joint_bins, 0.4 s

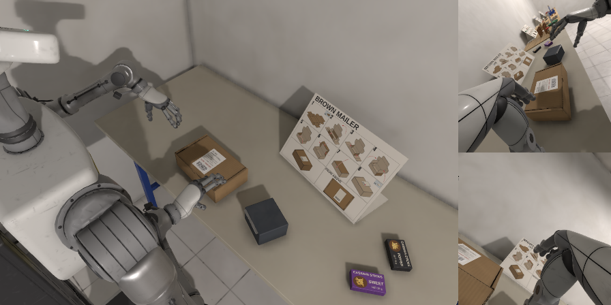R joints 5 26 -75 113 -76 -82 91, 423 -57 1010, 76 -6 -64, 64 -4 77, 104, tips 9 -10 133, 25 110 136, 7 113 136, -11 113 132. L joints 8 49 -6 122 77 -76 -30, 510 308 1040, 4 -8 -100, -44 90 -9, 104, tips 9 10 133, 25 -110 136, 6 -112 135, -12 -113 131. Torso joints 901. Base. Camera 27 -559 1890, 47 49 -73, 70 -71 -1

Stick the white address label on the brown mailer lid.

127 128 128 129 127 128 128 255 128 128 128 128 128 128 128 128 128 128 128 128 128 128 128 129 128 128 129 255 128 128 128 128 128 128 128 128 128 128 128 128 128 128 128 128
